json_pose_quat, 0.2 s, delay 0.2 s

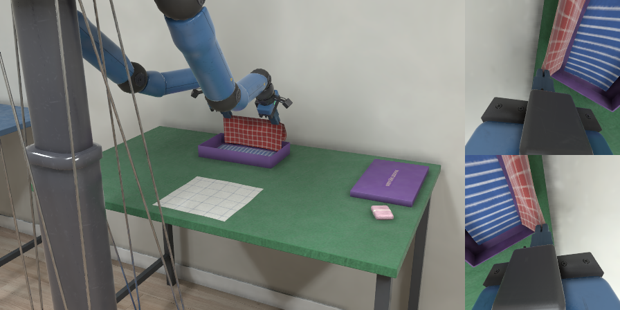R 762 -154 131, 61 0 -80, 80 0 61, 2. L 763 47 133, 61 0 -79, -79 0 -61, 2. Base. Camera -942 -894 667, 83 45 -34, 47 -88 -2
{"right": {"position": [0.762, -0.154, 0.131], "rotation": [0.225, 0.671, 0.669, 0.228], "gripper": 0.002}, "left": {"position": [0.763, 0.047, 0.133], "rotation": [0.229, -0.669, 0.669, -0.229], "gripper": 0.002}, "base": [0.000, 0.000, 0.000]}

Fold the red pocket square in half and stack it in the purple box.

{"right": {"position": [0.717, -0.153, 0.073], "rotation": [0.198, 0.679, 0.678, 0.199], "gripper": 0.000}, "left": {"position": [0.718, 0.047, 0.074], "rotation": [0.198, -0.678, 0.679, -0.199], "gripper": 0.000}}
